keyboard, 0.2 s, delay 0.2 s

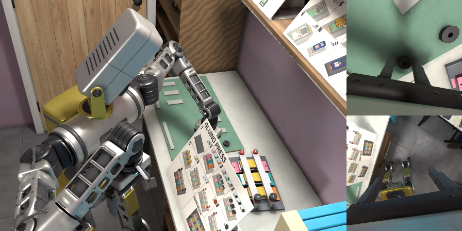R -71 793 581, 0 100 0, -60 0 -80, 110. L 207 1189 1154, 0 100 0, 81 0 -58, 40. Base. Camera 1211, 3 66 75, 100 -5 0

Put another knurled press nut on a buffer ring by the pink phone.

L> x21
